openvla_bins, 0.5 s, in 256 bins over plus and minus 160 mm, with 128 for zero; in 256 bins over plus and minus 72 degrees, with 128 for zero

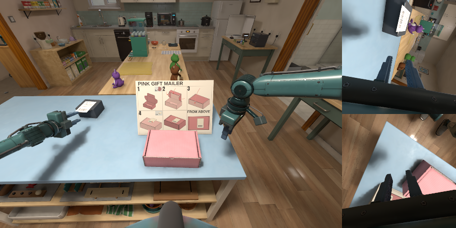R 223 78 546, 0 78 63, -71 45 -55, 30. L -480 15 691, 13 -32 94, 1 -95 -32, 30. Base. Head 0 39. Camera 584, 0 -78 -63

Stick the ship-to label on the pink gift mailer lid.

128 128 128 128 128 128 70 128 128 128 128 128 128 70 159 179 126 128 128
